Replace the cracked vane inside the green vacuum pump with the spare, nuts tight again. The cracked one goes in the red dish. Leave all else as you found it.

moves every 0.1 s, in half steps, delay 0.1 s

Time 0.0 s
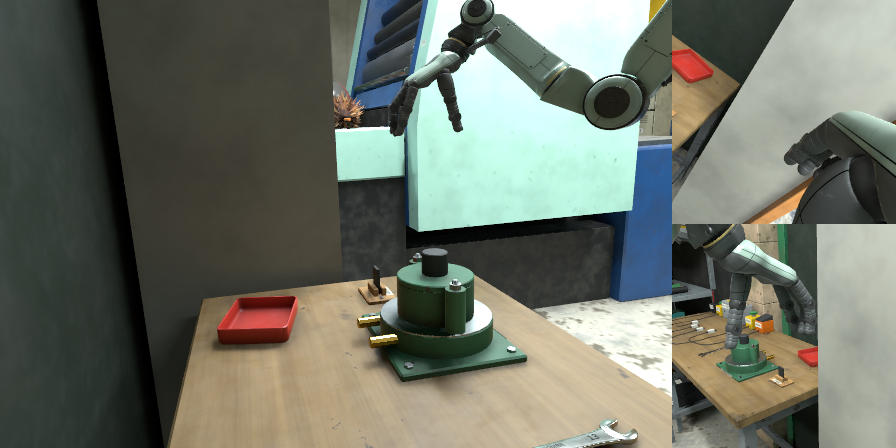C512 R549501509500600500401500485115t519487648i527625649m505626650r484626645e632494475

hold
R500498500
Re495506503
Re492514506
Re489518509
Re486520512
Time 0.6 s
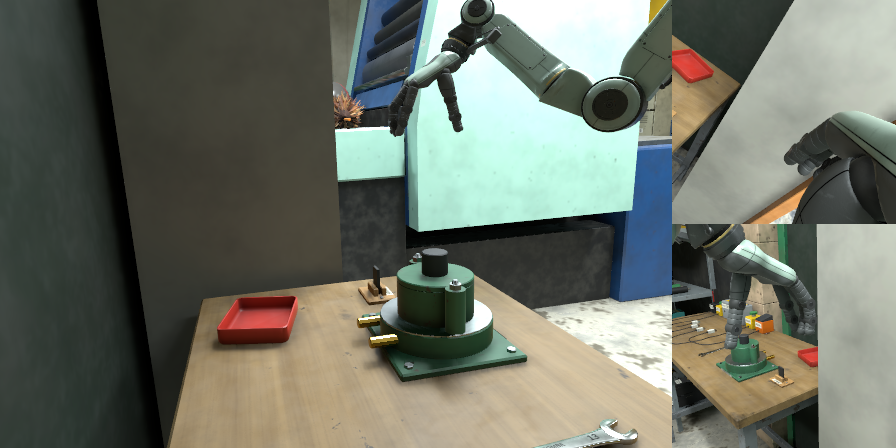C512 R549501509500600500401500485115t519487648i527625649m505626650r484626645e631496476

Re484522513
Re484522513
Re486520512
Re488516510
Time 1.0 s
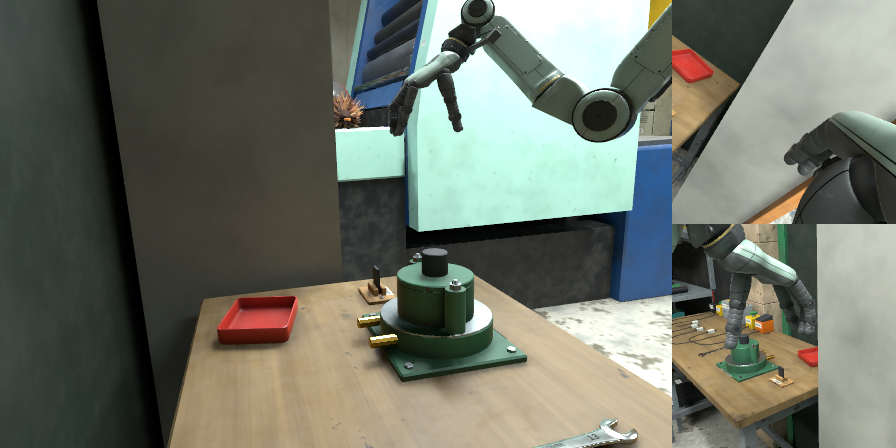C512 R549501509500600500401500485115t519487648i527625649m505626650r484626645e628501479

R500500500e491512508
R500502500e493510504
hold
hold
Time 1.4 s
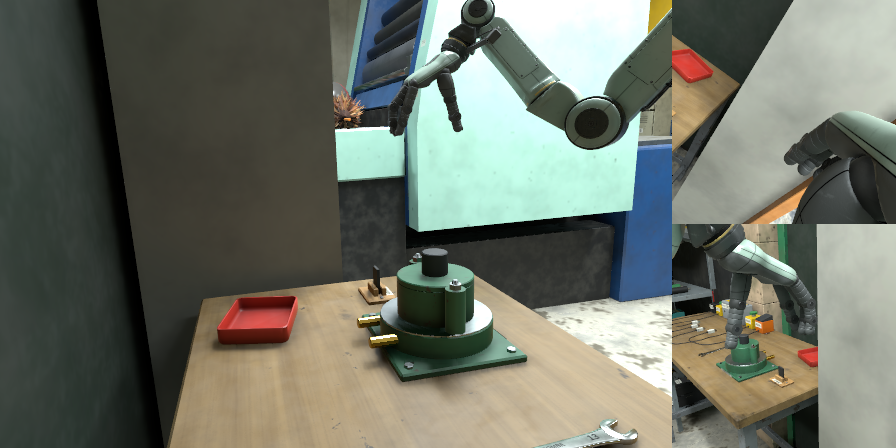C512 R549501510500600500401500485115t519487648i527625649m505626650r484626645e626503480

hold
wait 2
Ri499500500m500492500r500498500
Ri496500500m500469494r500477500
Ri494500499m501440472r501439484
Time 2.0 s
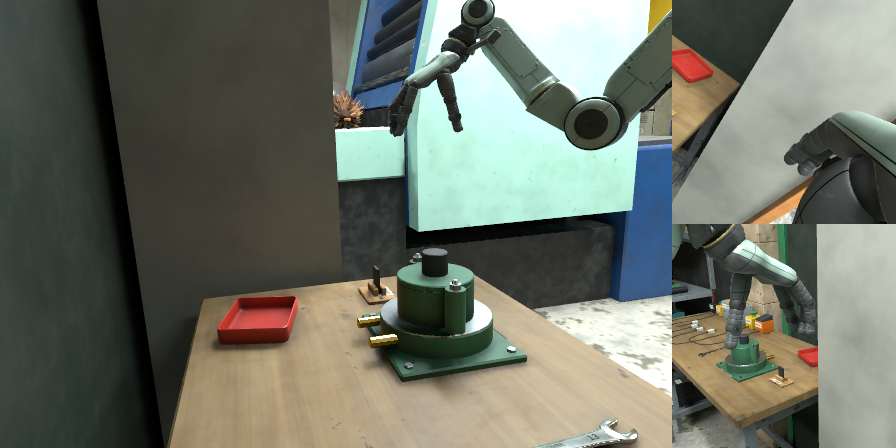C512 R549501510500600500401500485115t519487648i527625649m505621650r484624646e626503480

Ri494500499m502439447r502427449
Rm503462453r502451438
Rr502483453
Rm501497492r501498484
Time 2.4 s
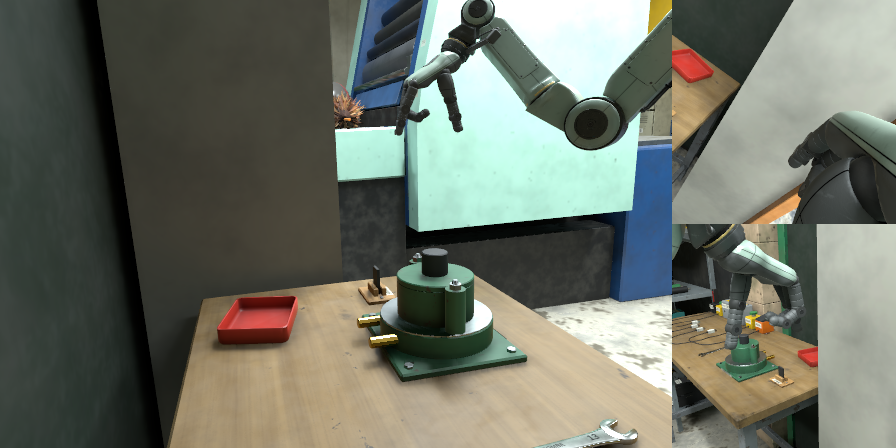C512 R549501510500600500401500485083t519487647i520625648m508554598r486548591e626503480

Rm500499493r501500494
hold
R501500497t500501501i499492502
R497502481500502500500t500505501i499489502
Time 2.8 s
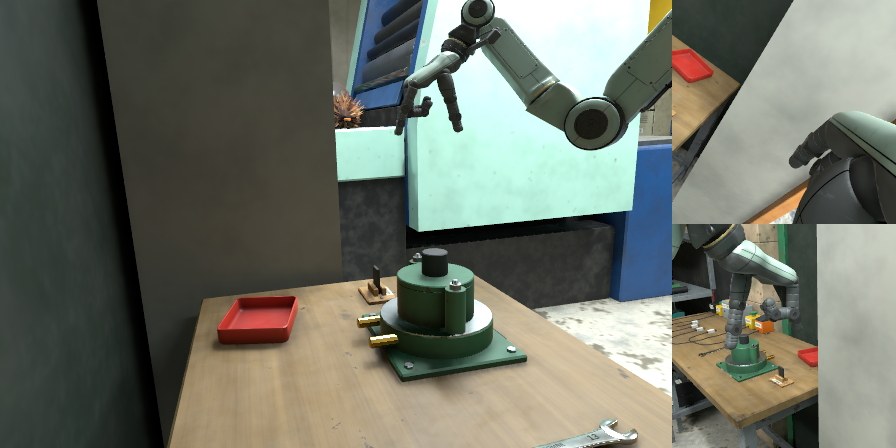C512 R549501509500600500401500485083t519487647i520625648m508553590r487548580e626503480

R492508462500504500500t500508501i500487501
R489512443498506501500t500510501i500488500
R486514428497508499500t500510501i500489500
R483516423497510499500i500490496
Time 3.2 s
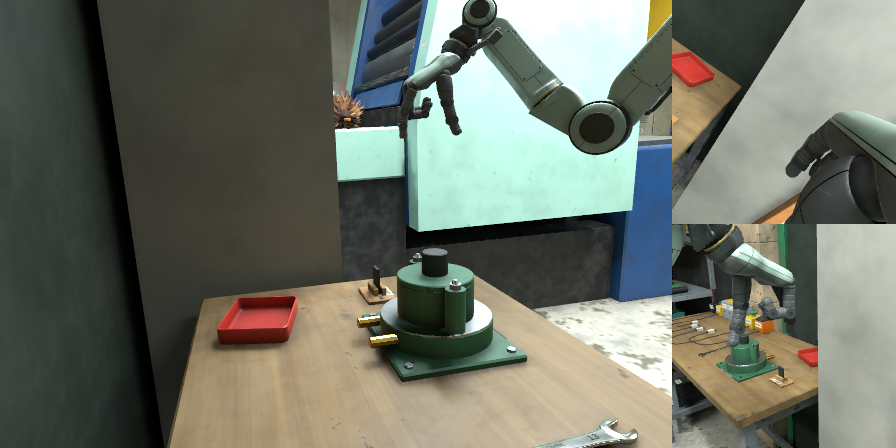C512 R548503502500600499401500488068t520494648i520610650m508553590r487548580e627506475

R483516423498510501500t500505499i500490491
R485516423498510501500t500503498i502490486
R485516423498512501500t500506499i502491484
R484516424497514499500t500508499i502491489
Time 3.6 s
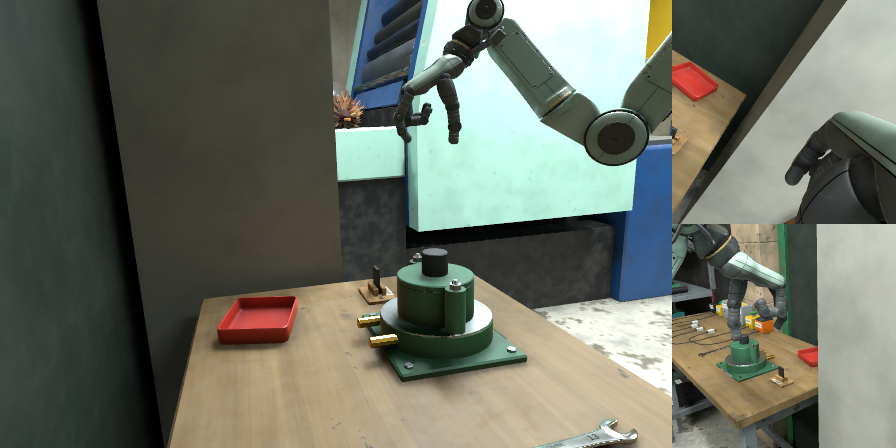C512 R544506485500600498400500496052t520503649i520595641m508553590r487548580e628510464

R484516424497514499500t500509495i502491495
R484516424497514502500t500510488i501490499
R485516423497512502500t501511482i501489500
R485516423497514499500t502511484i500495500
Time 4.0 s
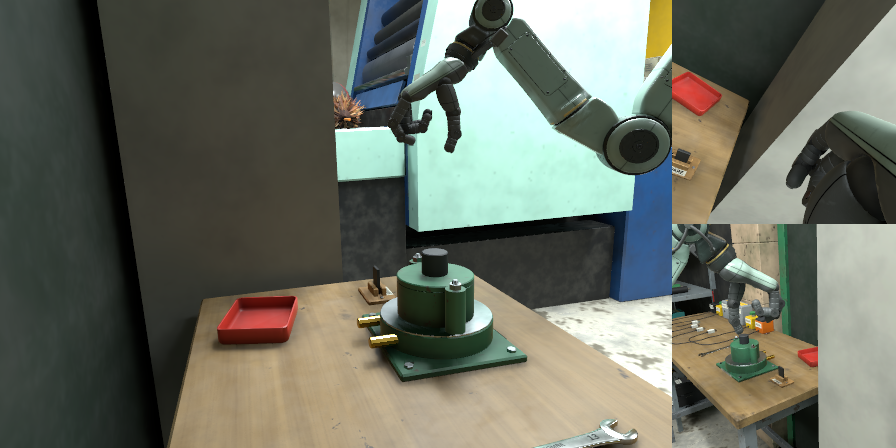C512 R539510466499600496400499508032t520516641i523581630m508552590r487548580e630514452

R483516423497514499500t502511491i501496500
R483518423496514501500t501510497i500498500
R485518423497514502500t500508499
R486518425498514501500t500507500
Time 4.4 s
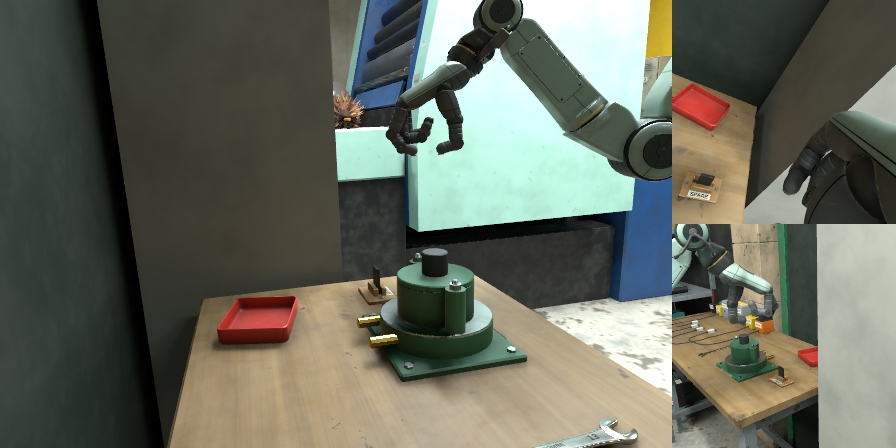C512 R535514448498600494402500519016t522530629i524576630m508552589r487548580e631515443

R485518426498514501500t500503500
R484520424496512501500t500502500
R484522424496510501500t500503500
R485520426498510501500t500501499i500497499
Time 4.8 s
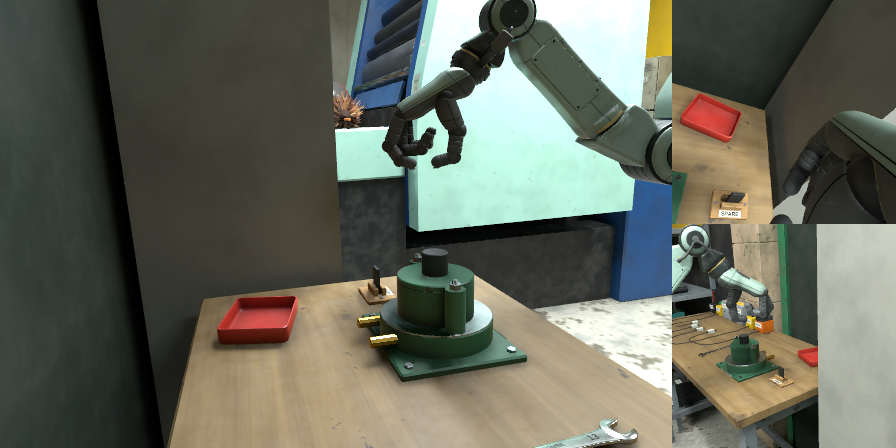C512 R531518431497600492404500529010t522535629i524576630m508552589r487548580e631515435

R485522426498512501500t501500500i500499500
R485526431498510501500t501500500
R487528437498506501500t500501501i500501501
R491528453498504501500i500501500
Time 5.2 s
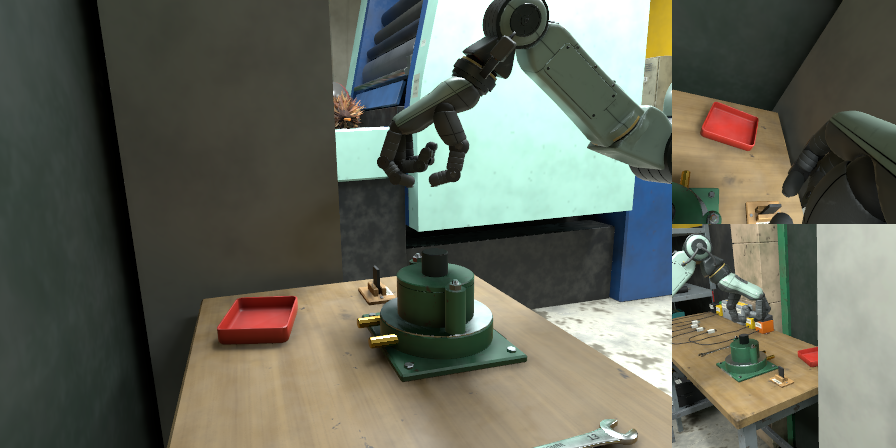C512 R528524415496600491407500537009t523536629i524575630m508552589r487548580e630514429

R495526474497504499500
R498516489
hold
hold
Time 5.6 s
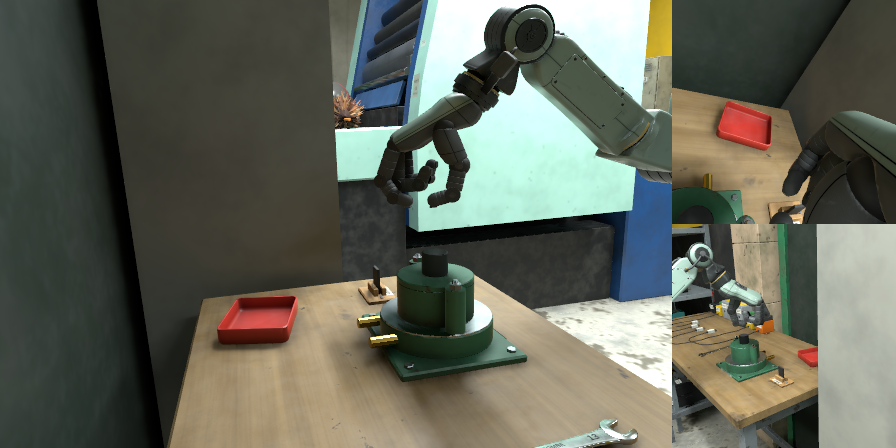C512 R527528410496599490408501539008t522537629i524575630m508552589r487548580e630514427

R494520494t500501499
R488542489t500502499i500498500
R491554489501500502500t500501500i500499500
R496554493t500501500i500499500
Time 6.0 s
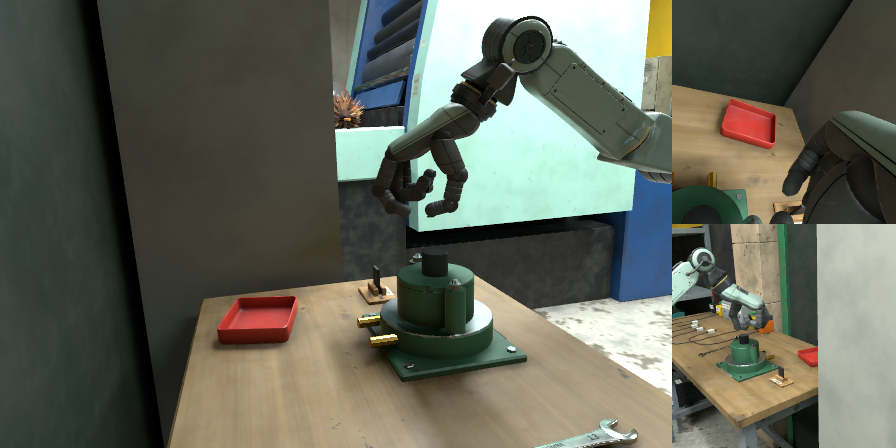C512 R525534409496599490408500539007t522538628i524575630m508552589r487548580e632515427

R499552498t500499500i500501500
R500546500
R501532502
R500518500t500501500i500498500
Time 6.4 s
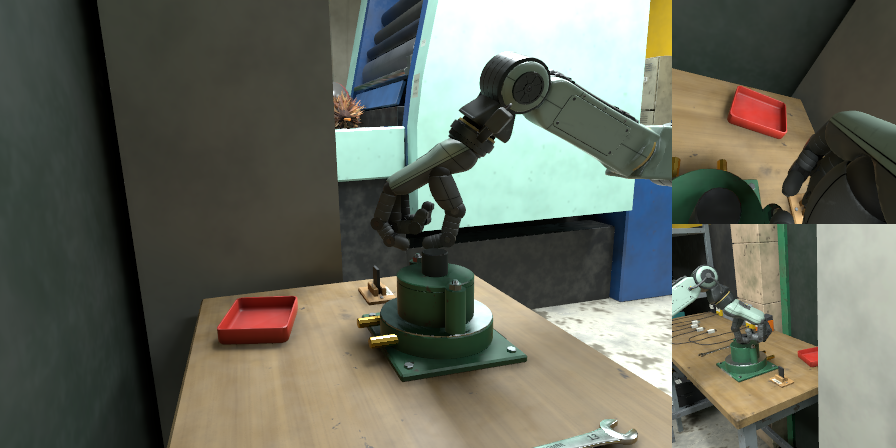C512 R525545408496599491408500539007t522537628i524575630m508552589r487548580e635516428

R500510500t500505500i500495500
R500504500
R500502500i501495500
Rt500498500i501495500
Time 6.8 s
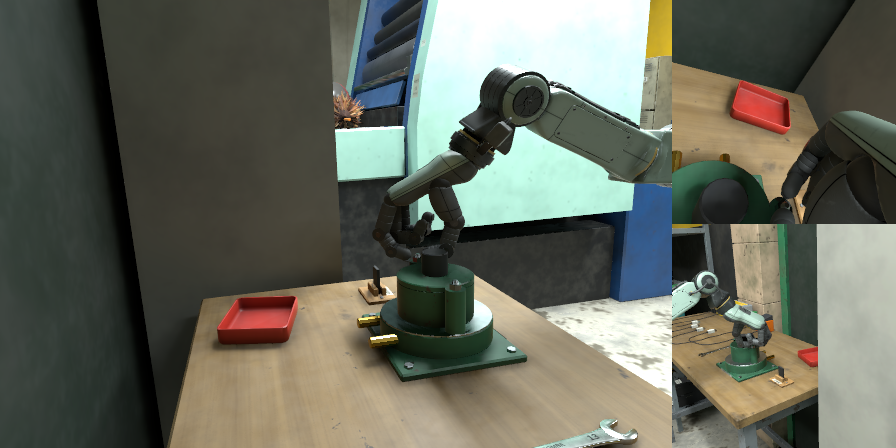C512 R525547408496599491408500539002t522541629i524571631m508552589r487548580e636517428

Rt500497500i500495500
Rt500499500i500499500
R500500500t501506498i501495497m500500498r500500498
Rt501513495i502490494m500500496r500500496
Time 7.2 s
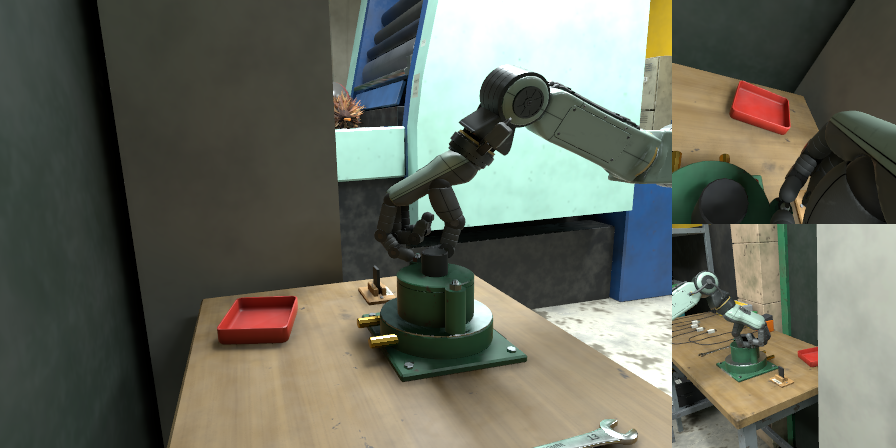C512 R524547408496599491408500539002t522539629i524568631m508552589r487548580e636517428

R502500499500496500500t502516492i503486491
R500500500500472500500t502515493m500500496r500500496
R499500498500446500500t502516493i503484491m500500496r500500497
R497500499500436500500m500500496r500500497
